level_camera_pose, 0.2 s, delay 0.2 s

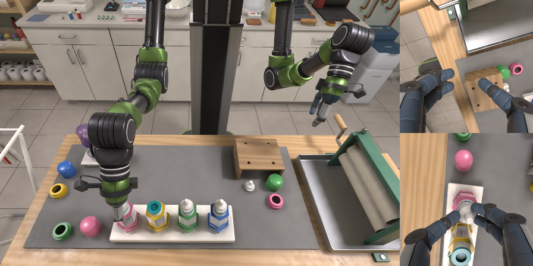R -201 569 249, -19 98 4, -20 -8 98, 17, tips 0 -18 145, 12 15 145, -12 18 146. L 382 500 515, 0 100 0, -36 0 -93, 36, tips 0 27 145, 12 -27 147, -12 -26 147. Base. Camera 734, 1 75 66, 100 -2 0
R450642312481598504480492598017t500500500i500500500m500500500 L596625379500600500464500407036t500500500i500500500m500500500 B500500500

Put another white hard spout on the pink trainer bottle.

R450642312481598504480492598019t500498500i500502500m500502500
